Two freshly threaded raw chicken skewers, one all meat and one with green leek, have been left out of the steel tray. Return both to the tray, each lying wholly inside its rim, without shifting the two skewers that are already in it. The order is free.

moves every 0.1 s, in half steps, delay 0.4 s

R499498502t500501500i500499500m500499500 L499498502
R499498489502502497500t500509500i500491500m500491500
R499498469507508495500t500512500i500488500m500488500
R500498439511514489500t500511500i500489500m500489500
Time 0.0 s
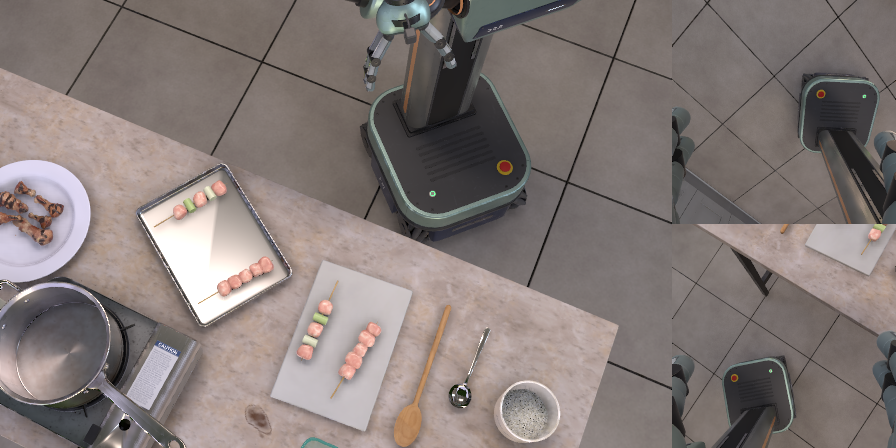C571 R531807432516590460403508479126t500425646i512574647m488574647e459794482 L689847470500600500407500464126t500575645i512426647m488426647e710773545

R500498413517520485500t500508499i500490499m500490499 L501500498
R502498394519522482500t500506500i500489500m500489500
R499498388520526480500t500506500i500489500m500489500
R499496392518526481500t500506500i500488500m500488500
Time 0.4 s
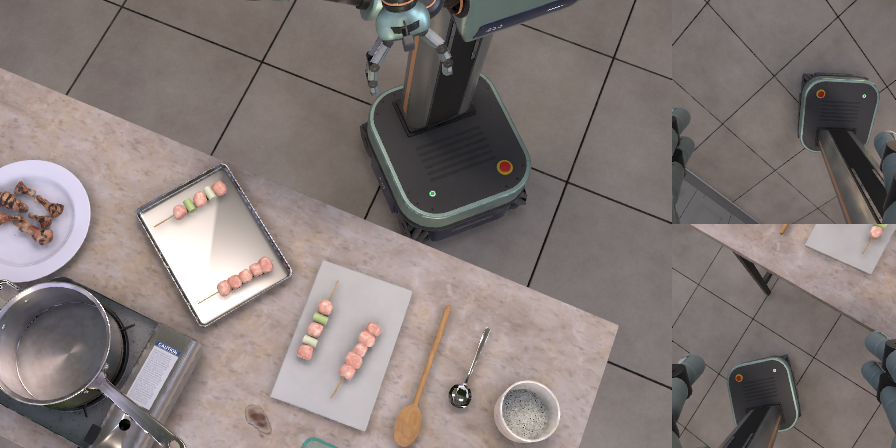C571 R531807426517591463402513485108t500436646i512562647m488562647e458795473 L689846470500600500407500464126t500575645i512426647m488426647e710773545

R500494393518526481500t500507500i500489500m500489500
R500494393518526481500t500508500i500489500m500489500
R499494388519526479500t500508500i500488500m500488500
R499496385519526479500t500509500i500489500m500489500
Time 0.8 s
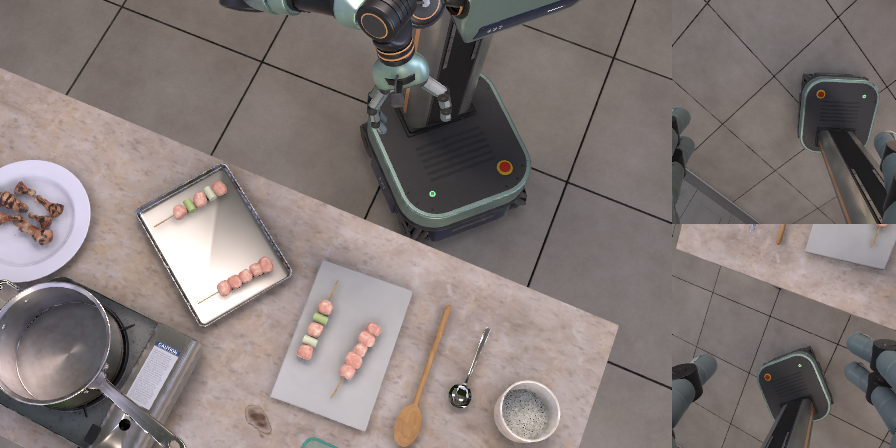C571 R531807403525593474404527505088t500444646i512549647m488549647e462785466 L689847470500600500407500464126t500575645i512426647m488426647e710773545

R499496385519526479500t500509500i500495500m500495500
R500494390516524480500t500509500i500496500m500496500
R500494393516524480500t500511500
R500496413514522483500t500502499i500496499m500496499
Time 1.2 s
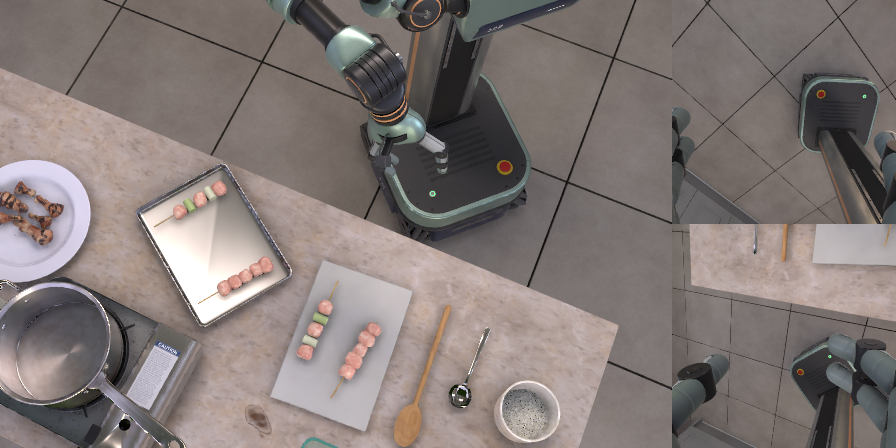C571 R531807380534593483411537527065t500453646i512535647m488535647e475766460 L689847470500600500407500464126t500575645i512426647m488426647e710773545

R501496440509516489500t500510498i500490498m500490498
R499496466505508494500t500503500i500498500m500498500
R499496489t500511498i500495499m500495499
Rt500500501i500504501m500504501
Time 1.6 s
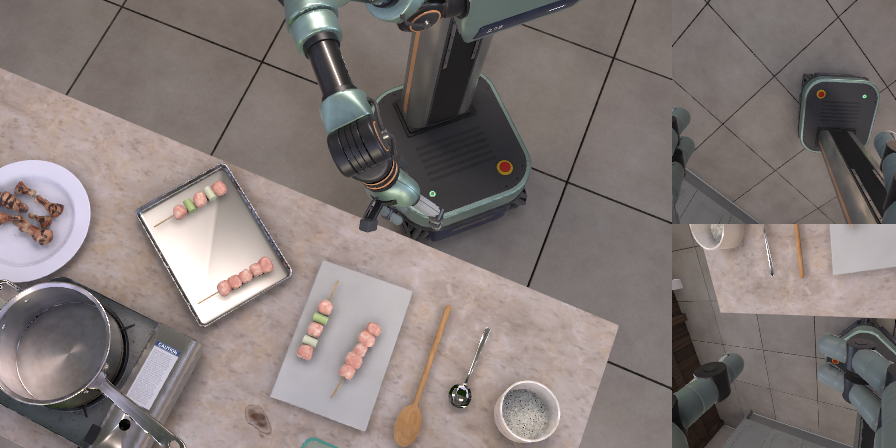C571 R532807359544589489423544546050t500464646i512532647m488532647e490759444 L689847470500600500407500464126t500575645i512426647m488426647e710773545

hold
R500498503
hold
R500498503i500501500m500501500
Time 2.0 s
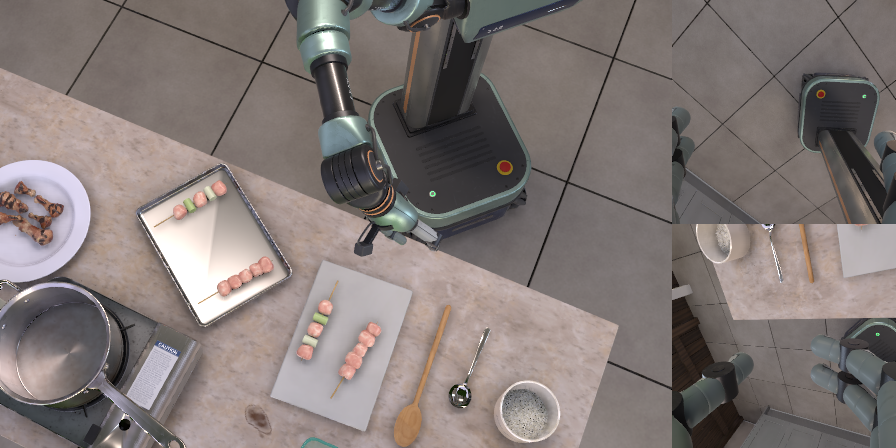C571 R532806354546588489426545550038t500472644i512527646m488527646e494759439 L689847470500600500407500464126t500575645i512426647m488426647e710773546

R499496504i500501500m500501500
hold
hold
hold
hold
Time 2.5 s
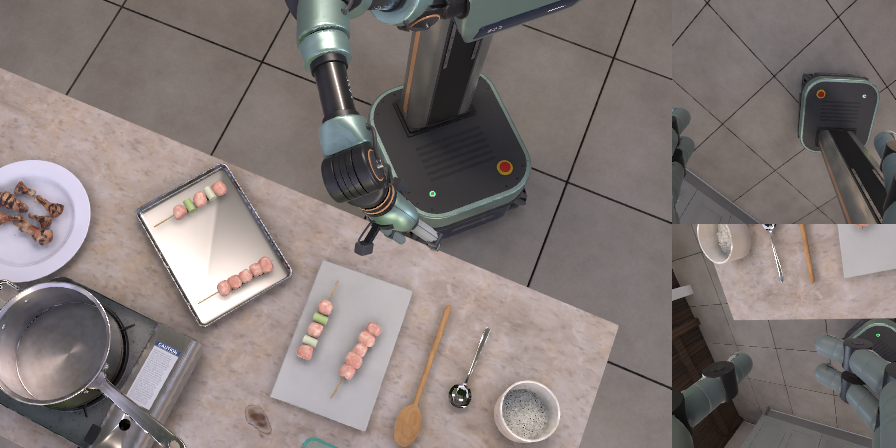C571 R532806354546588489426545550045t500468646i512530647m488530647e494758440 L689847470500600500407500464126t500575645i512426647m488426647e710773545

R502498501500502497500
R501500498501506496500
R502500494501510493500
R505502491500514490500
R506502487500520487500
R508502483501524483500
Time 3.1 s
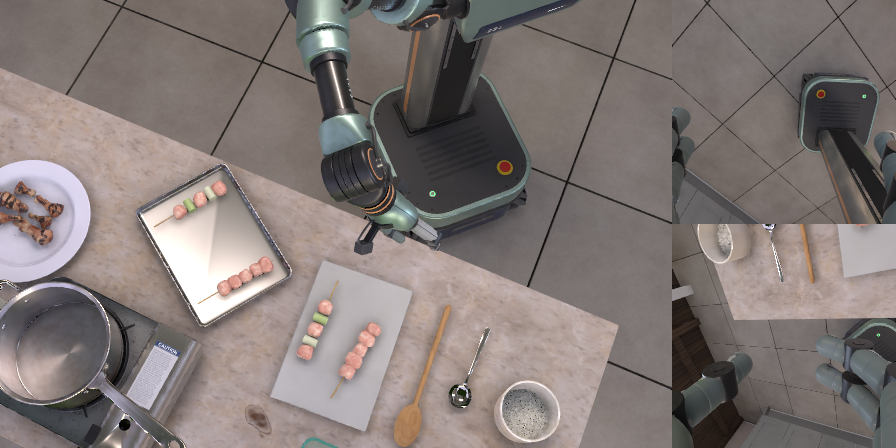C571 R532806354547588489427546551045t500468646i512531647m488531647e493759440 L689847470500600500407500464126t500575645i512426647m488426647e710773545

R509500479502528478500
R510502475504534472500
R509500472505538468500
R509498469507540465500
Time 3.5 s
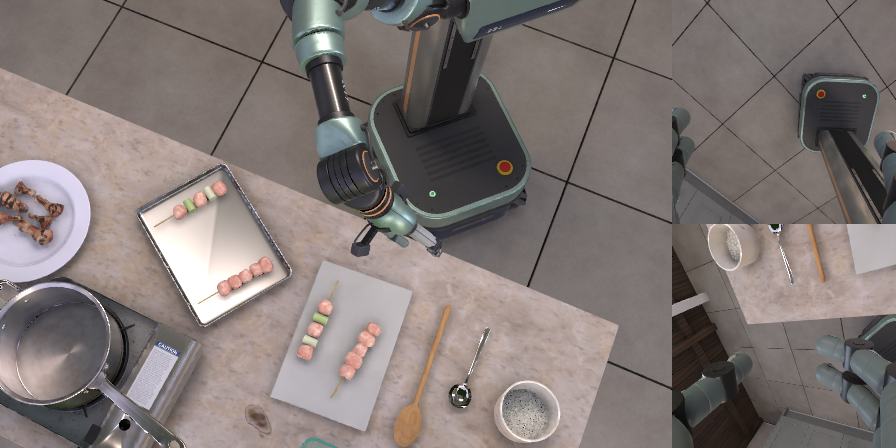C571 R533807351552584483437550559045t500468646i512531647m488531647e491761440 L689847470500600500407500464126t500575645i512426647m488426647e710773545

R509496466508544461500
R508494463512548456500
R506492464517548450500
R501490463519550444500
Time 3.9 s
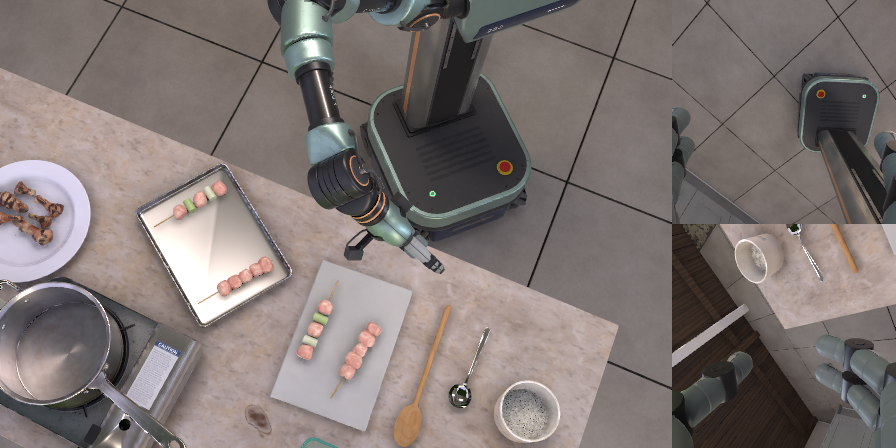C571 R536807345562573471465559573045t500468646i512531647m488531647e485765440 L689847470500600500407500464126t500575645i512426647m488426647e710773545

R497490462521552440500
R494488462525552436500
R488488463527552430500
R483490464530550427500
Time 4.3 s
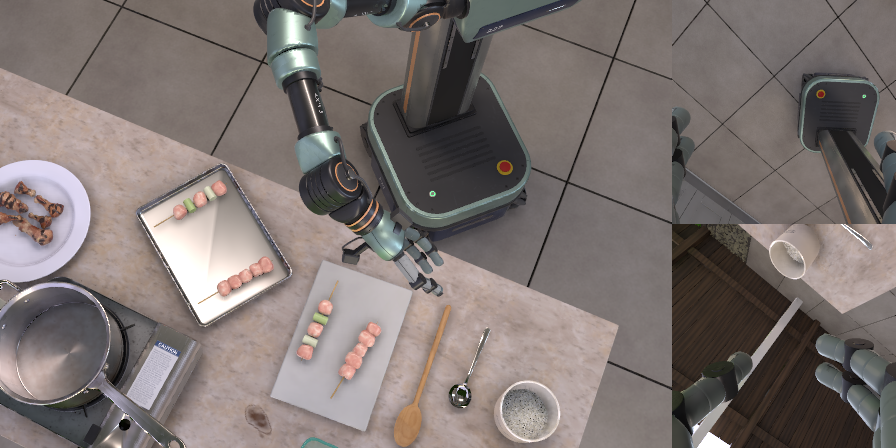C571 R537806336571554455512554584045t500468646i512531647m488531647e478773441 L689847470500600500407500464126t500575645i512426647m488426647e710773545

R479494465532548421500
R474498469533546419500
R470504474536546416500
R466510478537544414500
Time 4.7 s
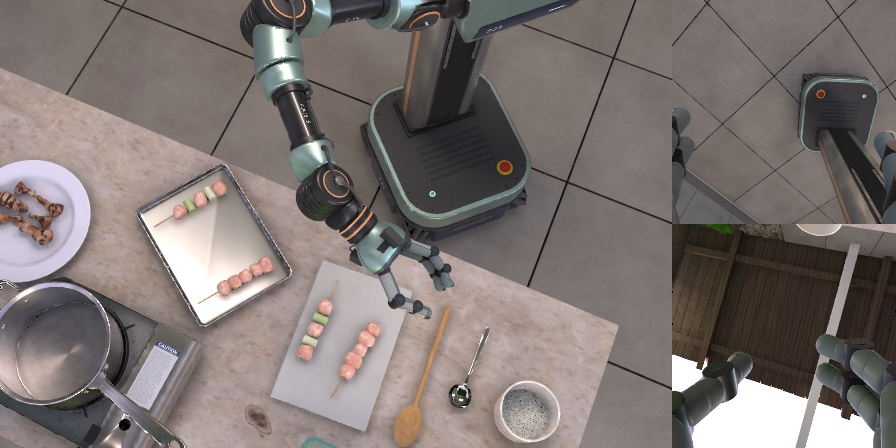C571 R536803327570530435562519576045t500468646i512531647m488531647e472783441 L689847470500600500407500464126t500575645i512426647m488426647e710773545

R465514483535542413500
R461522488536542409500
R459530491533540409500e487568500
R457536494532540408500e491564498
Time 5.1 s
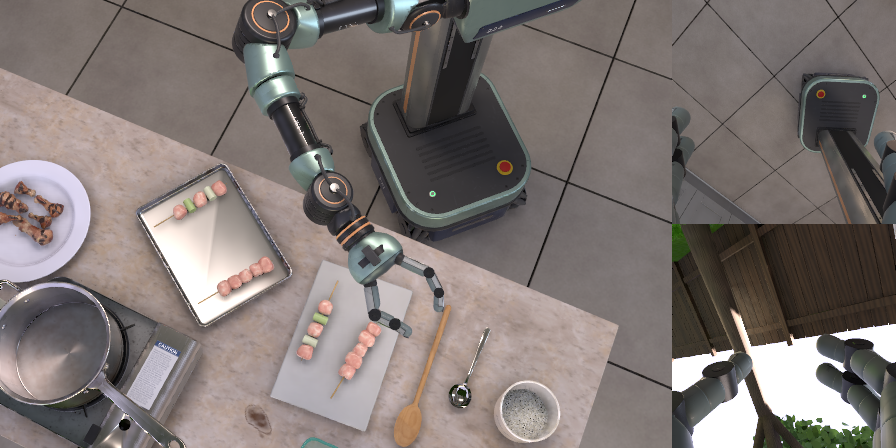C571 R530803320557510418577459548045t500468646i512531647m488531647e467795442 L689847470500600500407500464126t500575645i512426647m488426647e710773545

R453540499531542409500e494560495
R450544502530542414500e497558498
R449550506528544415500e498560499
R450554512525544420500e505554497
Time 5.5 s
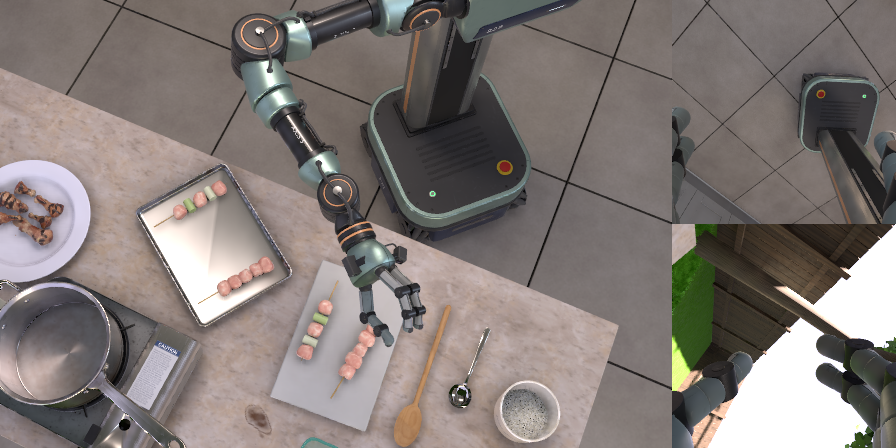C571 R521809316533503406541409512045t500468646i512531647m488531647e464809442 L689847470500600500407500464126t500575645i512426647m488426647e710773545

R455558515524542427500
R458560521523542432500
R466558524522540436500
R475560529520540439500
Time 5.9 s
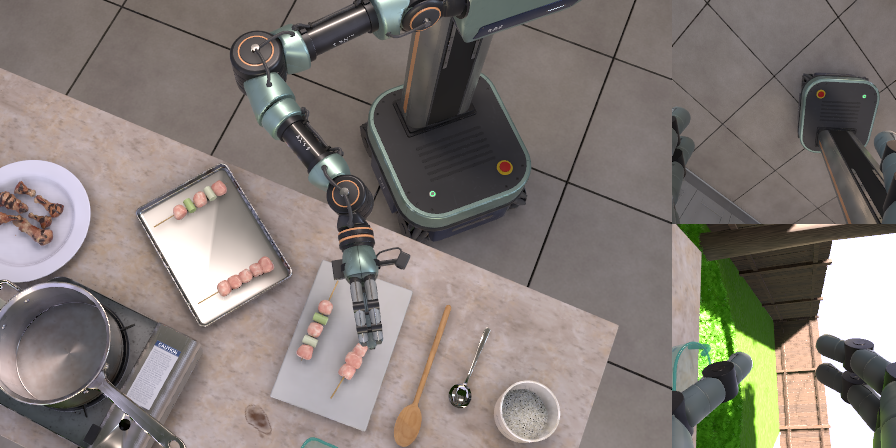C571 R510819316507511401479403488045t500468646i512531647m488531647e464820441 L689846470500600500407500464126t500575645i512426647m488426647e710773545

R484556530518536448500
R490554533519534454500
R491550534518532458500
R497544533516528464500
